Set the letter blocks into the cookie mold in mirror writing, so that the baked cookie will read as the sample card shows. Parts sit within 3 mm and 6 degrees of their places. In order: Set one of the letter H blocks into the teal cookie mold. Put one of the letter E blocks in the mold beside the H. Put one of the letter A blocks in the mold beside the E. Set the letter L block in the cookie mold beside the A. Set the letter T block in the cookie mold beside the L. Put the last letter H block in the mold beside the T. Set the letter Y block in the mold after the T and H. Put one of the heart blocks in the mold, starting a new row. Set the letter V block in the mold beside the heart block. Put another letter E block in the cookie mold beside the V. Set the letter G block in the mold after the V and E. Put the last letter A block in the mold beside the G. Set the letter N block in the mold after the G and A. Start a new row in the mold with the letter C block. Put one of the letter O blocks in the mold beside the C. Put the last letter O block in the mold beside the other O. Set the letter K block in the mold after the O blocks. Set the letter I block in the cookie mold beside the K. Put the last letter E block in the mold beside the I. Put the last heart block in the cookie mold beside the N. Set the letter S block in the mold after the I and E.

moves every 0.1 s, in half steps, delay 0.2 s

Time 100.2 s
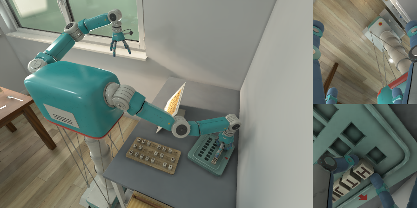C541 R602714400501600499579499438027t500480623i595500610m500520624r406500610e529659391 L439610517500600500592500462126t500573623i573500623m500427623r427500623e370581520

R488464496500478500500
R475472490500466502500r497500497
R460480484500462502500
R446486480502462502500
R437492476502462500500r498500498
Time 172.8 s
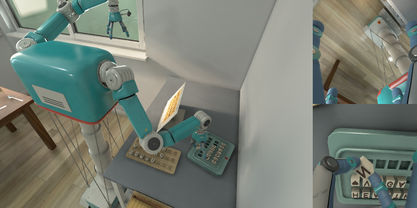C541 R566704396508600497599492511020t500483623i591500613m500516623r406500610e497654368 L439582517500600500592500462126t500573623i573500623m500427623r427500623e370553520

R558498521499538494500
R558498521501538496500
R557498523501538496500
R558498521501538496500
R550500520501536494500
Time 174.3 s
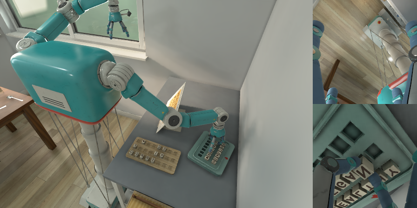C541 R593711407511599491578486439020t500483623i591500613m500516623r406500610e518647395 L439582517500600500592500462126t500573623i573500623m500427623r427500623e370553520

R497508493503500505500
R496506497505500507500
R498504500505500507500
R502504498509500509500
R505506497512500514500
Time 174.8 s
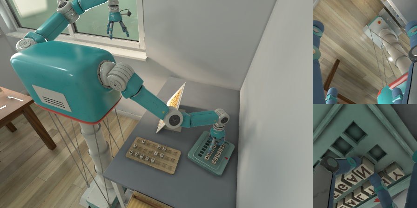C541 R593713406507600493579490439020t500483623i591500613m500516623r406500610e518646395 L439582517500600500592500462126t500573623i573500623m500427623r427500623e370553520

R503504496508500511500
hold
hold
hold
hold
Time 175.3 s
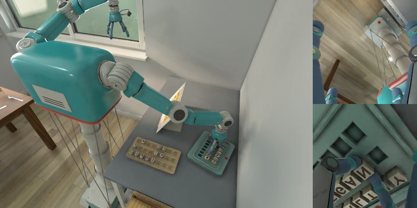C541 R593714406500600500579500439020t500483623i591500613m500516623r406500610e524640398 L439582517500600500592500462126t500573623i573500623m500427623r427500623e370553520

R500498498i502500498
Rt500501500i501500499m500499500
Rt500499500i501500500m500501500
Rt500498500i501500499m500502500
Rt500496500m500504500
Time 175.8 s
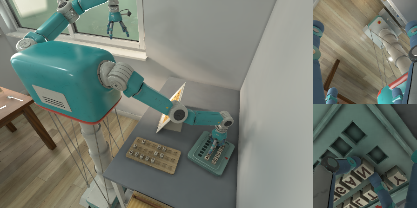C541 R593714406500600499579500439020t500483623i590500614m500517623r406500610e524639398 L439582517500600500592500462126t500573623i573500623m500427623r427500623e370553520

Rm500503500
Rt500499500i503500498m500503500r499500499
hold
R498494500
R498480500m500502500
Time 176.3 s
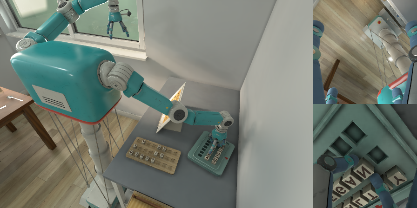C541 R593714406500600499579500439026t500480623i593500612m500519623r406500610e524639398 L439582517500600500592500462126t500573623i573500623m500427623r427500623e370553520

R498466500500498500500i501500499
R494462497500486500500t500499500i502500499r498500498
R486468496500470500500i502500498
R475476494502462502500r497500497
R463482492502462502500i502500498m500499500
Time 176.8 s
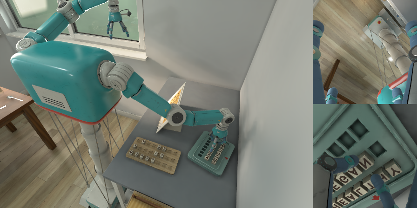C541 R592707406500600499585499447028t500479623i595500610m500521623r406500611e521643394 L439582517500600500592500462126t500573623i573500623m500427623r427500623e370553520

R451490491502462502500
R443496491500462500500
R439498491500462500500i503500497
R437498491502462502500
R437498491502462502500
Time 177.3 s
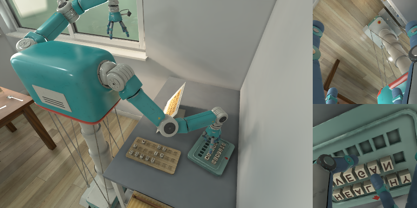C541 R579705404500600499598500481028t500479623i594500610m500520623r406500611e509652383 L439582517500600500592500462126t500573623i573500623m500427623r427500623e370553520

R432498492500462502500i502500498
R430498494500462500500
R428498493502464500500
R426498495502464502500
R426498495500462502500i502500498
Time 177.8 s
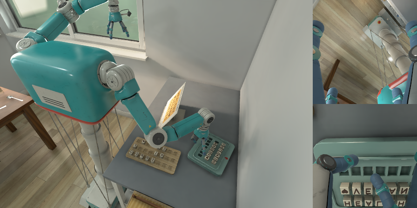C541 R563705402500600499599500512028t500479623i594500611m500520623r406500611e498656373 L439582517500600500592500462126t500573623i573500623m500427623r427500623e370553520

R424498497500462502500
R422498496502462500500e443502463
R419498498502462500500i502500498
R415498497500462502500
R413498497500464502500
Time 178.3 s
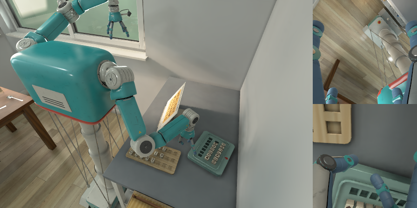C541 R543705401500600500589500546028t500479623i593500611m500520623r406500611e484657362 L439582517500600500592500462126t500573623i573500623m500427623r427500623e370553520

R413498499502464502500i502500498
R411506501502462500500
R411516499500462500500i504500496
R417522500500462502500
R429522502502462502500
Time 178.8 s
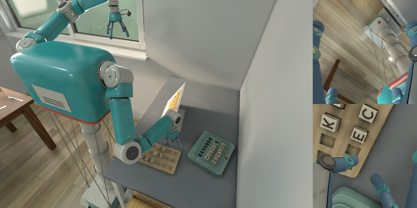C541 R519706401500600499567500574028t500479623i591500613m500520623r406500611e469654351 L439582517500600500592500462126t500573623i573500623m500427623r427500623e370553520

R447522500502462500500
R466522499500466500500
R484512500500478502500
hold
hold
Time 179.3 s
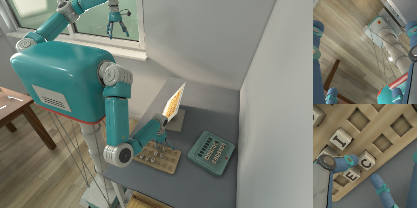C541 R504713402500600499539501592028t500479623i592500612m500520623r406500611e461649345 L439582517500600500592500462126t500573623i573500623m500427623r427500623e370553520

R500498500
R500500500
R500506500
R500512502
R500518502
R500518502
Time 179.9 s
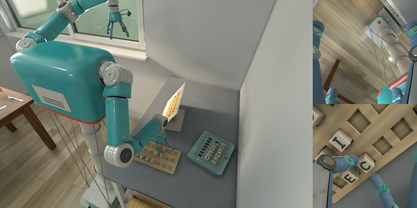C541 R504713402499600499538501592028t500479623i592500612m500520623r406500611e461648345 L439582517500600500592500462126t500573623i573500623m500427623r427500623e370553520

R498510500
hold
R500498498
hold
Rt500504500m500496500r498500498
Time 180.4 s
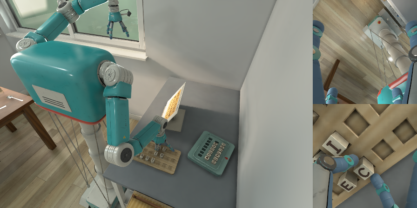C541 R504717402499600499538501592028t500479623i592500612m500520623r406500611e461649346 L439582517500600500592500462126t500573623i573500623m500427623r427500623e370553520

Rt500505500m500495500
Rt500505500
Rt500501499m500498499
Rt500501499i503500497m500498499r498500498
Ri503500498m500497499
R500496500t500502500r498500499e493502503
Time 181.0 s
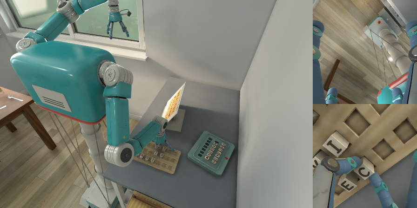C541 R504717402499600499538501592021t500483623i592500612m500517623r407500611e461649345 L439582517500600500592500462126t500573623i573500623m500427623r427500623e370553520

R500482500i502500498e494500499
R500466500500502498500
R505452497500516498500i499500500r500500499
R513446496500530498500i499500501r501500501
R523458495501536496500
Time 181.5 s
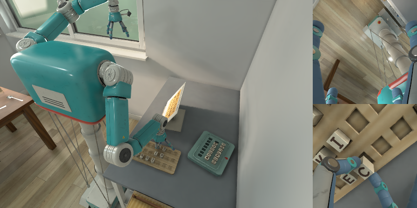C541 R505712402500600499540500592020t500483623i594500611m500516623r406500611e461649345 L439582517500600500592500462126t500573623i573500623m500427623r427500623e370553520

R533474495501538496500
R542482490501538496500
R550484489501538496500r499500499
R552490488501538496500
R552496490501538496500
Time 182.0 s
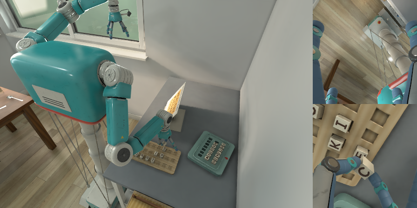C541 R513704400503600500568498573020t500483623i593500611m500516623r407500611e460651348 L439582517500600500592500462126t500573623i573500623m500427623r427500623e370553520

R550500489501538496500r501500500
R550498487501536496500
R550498487499536496500
R552498490499538496500
R552498490501538496500
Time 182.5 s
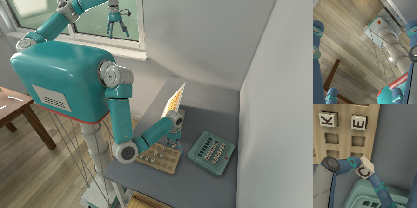C541 R527703397506600499589495545020t500483623i593500612m500516623r408500611e465655354 L439582517500600500592500462126t500573623i573500623m500427623r427500623e370553520

R550498487501538496500
R550498487501538496500
R552498488501536496500
R552498490499536496500
R552496490499538494500
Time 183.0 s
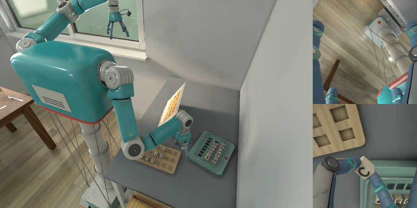C541 R541704394508600497599492511020t500483623i593500612m500516623r408500611e472659361 L439582517500600500592500462126t500573623i573500623m500427623r427500623e370553520

R550496489501538494500
R550498487501538496500
R550498487501538496500
R550498489501536496500
R546500491501536496500
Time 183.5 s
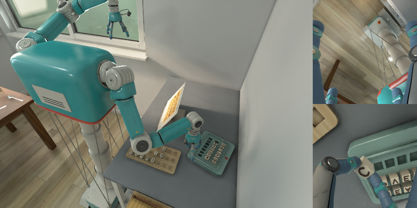C541 R555703391510599494596489476020t500483623i593500612m500516623r407500611e481661368 L439582517500600500592500462126t500573623i573500623m500427623r427500623e370553520

R540502492499538496500
R527512494499538496500
R517520494501536496500
R507528497501522496500
R500528498
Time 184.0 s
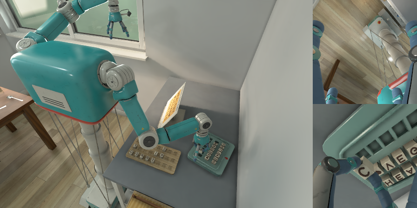C541 R565706389510599491582486444020t500483623i593500612m500516623r407500611e489661375 L439582517500600500592500462126t500573623i573500623m500427623r427500623e370553520

R498518500
hold
hold
hold
R499500494503500505500
R499502492505500507500
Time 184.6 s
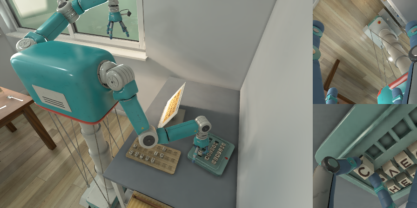C541 R566711389511599491578485439020t500483623i593500612m500516623r407500611e489662378 L439582517500600500592500462126t500573623i573500623m500427623r427500623e370553520

R501504494505500505500
R499506496502500502500
R496506499502500502500
R496504501503500505500
R500506500509500509500
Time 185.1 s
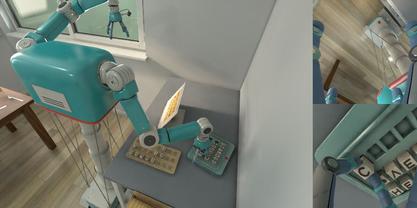C541 R566712388508599493578490439020t500483623i593500612m500516623r407500611e490661378 L439582517500600500592500462126t500573623i573500623m500427623r427500623e370553520

R505506497510500514500m500498499
R505504497508500511500
hold
hold
hold
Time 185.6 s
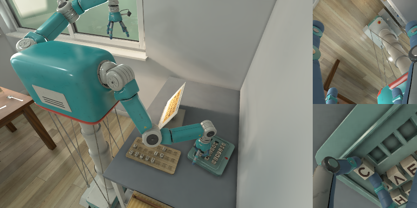C541 R566714388499600500579500439020t500484623i593500612m500517623r407500611e494660378 L439582517500600500592500462126t500573623i573500623m500427623r427500623e370553520

hold
hold
R498498498
hold
hold
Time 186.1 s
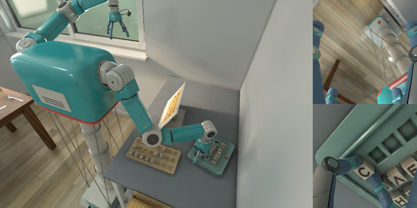C541 R566714388499600500579501439020t500484623i593500612m500517623r407500611e494660378 L439582517500600500592500462126t500573623i573500623m500427623r427500623e370553520

R500498498
hold
Rm500498500
Rt500501500m500499500
Rt500499500m500501500
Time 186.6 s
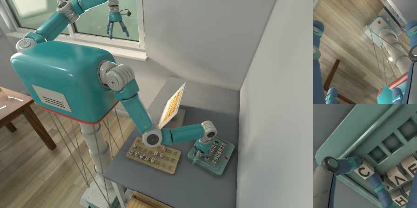C541 R566714388499600500579501439020t500484623i593500612m500517623r407500611e494660378 L439582517500600500592500462126t500573623i573500623m500427623r427500623e370553520

Rt500497500m500502500
Rt500496500m500504500
Rm500503500
Ri502500498r498500499
hold
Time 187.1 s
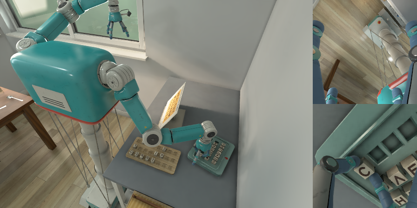C541 R566714388499600500579501439024t500481623i593500612m500519623r407500611e494660378 L439582517500600500592500462126t500573623i573500623m500427623r427500623e370553520

R500496500r498500499
R500482500
R498466500500498500500i501500499
R490462499500484500500i501500499r500500499
R478468499500470500500i501500499
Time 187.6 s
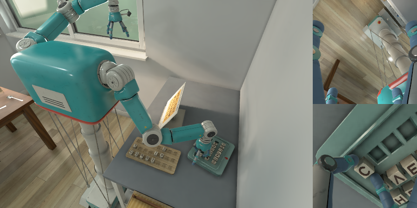C541 R566713388499600500579501439028t500479623i595500610m500521623r405500609e494660378 L439582517500600500592500462126t500573623i573500623m500427623r427500623e370553520

R462476498500464500500i501500499r499500499
R446482498500462500500
R431488500502462502500
R421494500502462502500
R419498500502462500500
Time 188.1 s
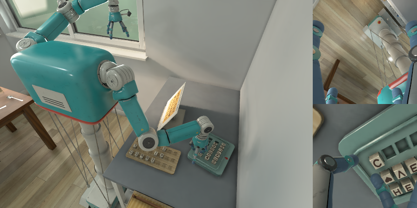C541 R557705387500600499593500464028t500479623i596500609m500521623r404500608e485660370 L439582517500600500592500462126t500573623i573500623m500427623r427500623e370553520

R419498500500462500500
R419498500500462502500
R417498500502462502500
R417498500502464500500
R417498500502464500500
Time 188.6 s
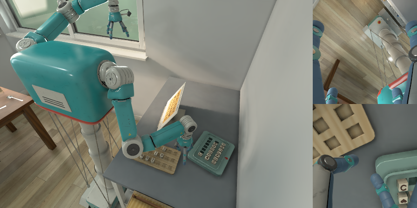C541 R537705388500600499600500495028t500479623i596500608m500521623r404500609e470660362 L439582517500600500592500462126t500573623i573500623m500427623r427500623e370553520

R419498500500462502500
R419498500500462502500
R419498500502462500500e431472476
R419496500502462500500e431470478
R417496500500462500500
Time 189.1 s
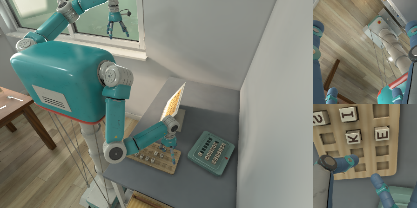C541 R515705388500600499595501530028t500479623i596500608m500521623r404500609e452655353 L439582517500600500592500462126t500573623i573500623m500427623r427500623e370553520

R417498498500462500500
R419498498502464502500
R419500500502464502500
R419508502502462500500
R419516500500462500500
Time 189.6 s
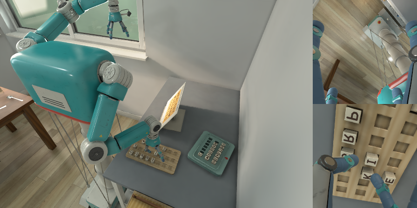C541 R493705388500600499579501561028t500479623i596500608m500521623r404500609e434645347 L439582517500600500592500462126t500573623i573500623m500427623r427500623e370553520

R427520499500462500500
R439522499500462500500
R458524498500462502500
R472522498502466502500e506486487
R486514498502478500500
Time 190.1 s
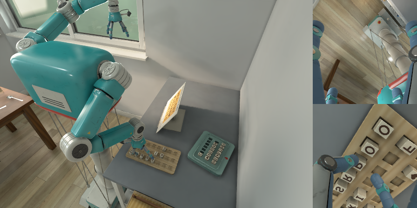C541 R474710388500600499553501585028t500479623i596500608m500521623r404500609e422632343 L439582517500600500592500462126t500573623i573500623m500427623r427500623e370553520

hold
hold
hold
hold
hold
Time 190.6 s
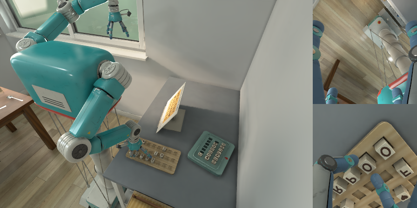C541 R470713388500600500538500592028t500479623i596500608m500521623r404500609e423630341 L439582517500600500592500462126t500573623i573500623m500427623r427500623e370553520

R500498502
hold
hold
R500496500
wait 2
R502506502
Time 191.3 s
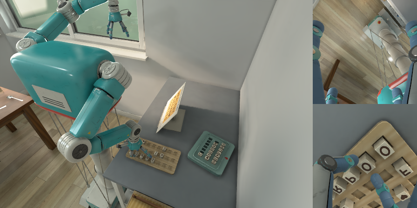C541 R470713388500600500538500592028t500479623i596500608m500521623r404500609e423630341 L439582517500600500592500462126t500573623i573500623m500427623r427500623e370553520

R503514507
R503518507
R502518502
R500512500
hold
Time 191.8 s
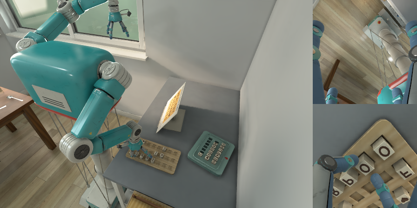C541 R470716389500600500538500592028t500479623i596500608m500521623r404500609e424632342 L439582517500600500592500462126t500573623i573500623m500427623r427500623e370553520

hold
hold
Rt500506500m500494500
hold
Rt500502499m500497499
Rt500502499i499500502m500497499r502500501
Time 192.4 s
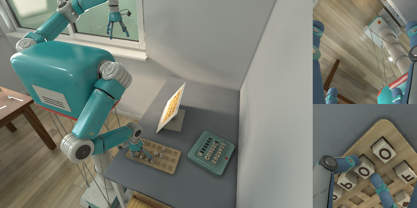C541 R471717389500600500538500592023t500482624i596500608m500519624r404500609e424633342 L439582517500600500592500462126t500573623i573500623m500427623r427500623e370553520

R500490500t500503499i498500502m500496499r502500502
R500474500i497500503m500497499r502500502
R504458499500508500500i498500501r502500502
R514446500500524498500t500502499r501500501
R528450502501534496500
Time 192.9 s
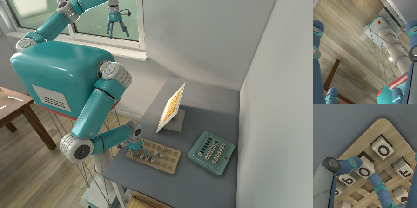C541 R471714389500600500539500592019t500484623i593500611m500517624r406500610e424632341 L439582517500600500592500462126t500573623i573500623m500427623r427500623e370553520

R546466501501538496500
R563480501501538496500
R576484503500538498500
R583488502500538498500
R585492503501538496500
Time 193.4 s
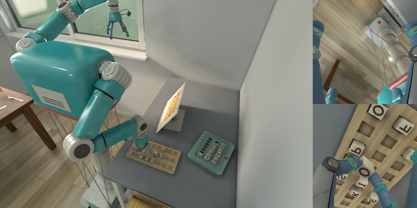C541 R482704390503600500566498575019t500484623i590500614m500517624r406500611e424636345 L439582517500600500592500462126t500573623i573500623m500427623r427500623e370553520

R585496503499538496500
R583500502499538496500
R583500502501536496500
R585498503501536496500
R585498503499538496500e563540538
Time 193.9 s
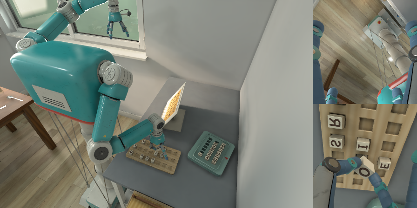C541 R505703391505600499588496548019t500484623i590500614m500517624r406500611e439650351 L439582517500600500592500462126t500573623i573500623m500427623r427500623e370553520

R583498502499538496500e563536540
R583498502501538496500
R585498501501538494500
R585498503499538494500
R585498503499538496500
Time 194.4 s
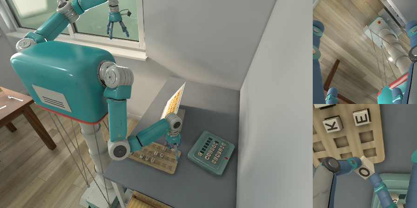C541 R527703391508600498599493514019t500484623i590500614m500517624r406500611e456660361 L439582517500600500592500462126t500573623i573500623m500427623r427500623e370553520

R585498503501536496500
R585498503501536496500
R583498502501538496500
R583498502499538496500
R579500502499538494500
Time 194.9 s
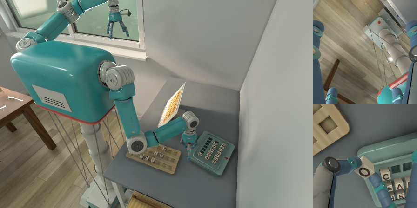C541 R550703392509599495597490479019t500484623i590500614m500517624r406500611e475663371 L439582517500600500592500462126t500573623i573500623m500427623r427500623e370553520

R571500500501538494500
R553506500501538496500
R534514501501536496500
R520524501501528496500
R508530499498514498500
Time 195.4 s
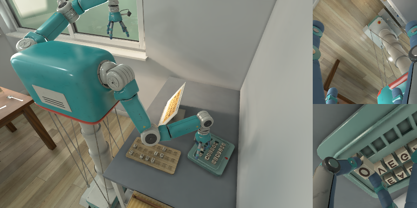C541 R568705393510599492584487447019t500484623i590500614m500517624r406500611e491662381 L439582517500600500592500462126t500573623i573500623m500427623r427500623e370553520

R500524498
R498510500
hold
hold
hold
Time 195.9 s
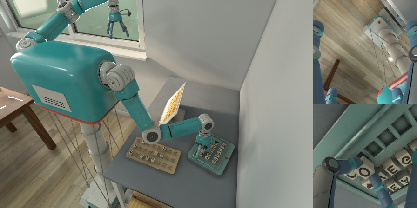C541 R570711393511599490578486439019t500484623i590500614m500517624r406500611e493662385 L439582517500600500592500462126t500573623i573500623m500427623r427500623e370553520

hold
R498500500502500500500
R496504501
R496508499
R496508497
R496506499502500502500
R498504502503500505500
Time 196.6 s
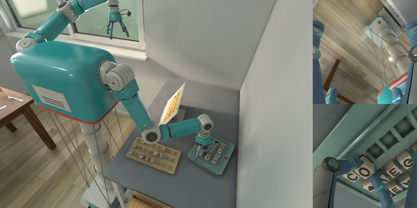C541 R569712393510599491578486439019t500484623i590500614m500517624r406500611e492662385 L439582517500600500592500462126t500573623i573500623m500427623r427500623e370553520

R502504498510500512500
R507506495515500518500
R505504495512500514500m500496499
hold
hold
